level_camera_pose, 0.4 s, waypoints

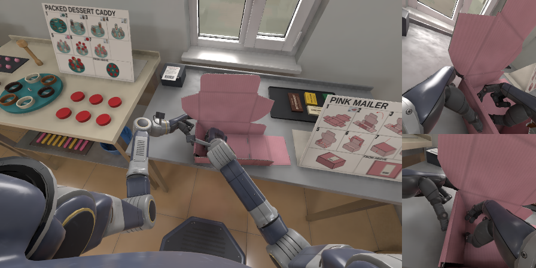R 24 632 372, -29 94 19, 31 -9 94, 27, tips 6 28 123, 23 69 125, 6 70 125, -10 41 66, -22 39 59. L -8 609 421, 86 43 -29, -30 -4 -95, 96, tips 11 22 118, 24 -106 124, 6 -106 125, -10 -41 66, -21 -39 59. Base. Head 10 57. Camera 1429, 0 83 55, 100 0 0
R506658343471594519531491594027t500500500i500500500m500500500r500500500l500500500 L498652355586543471470496405096t500500500i500500500m500500500r500500500l500500500 B500500500 E500500

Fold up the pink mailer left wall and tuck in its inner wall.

R502661343470594519531491595038t522489502i501501501m501500500 L500653354587543476475498403096t510478508i500499500r500500499
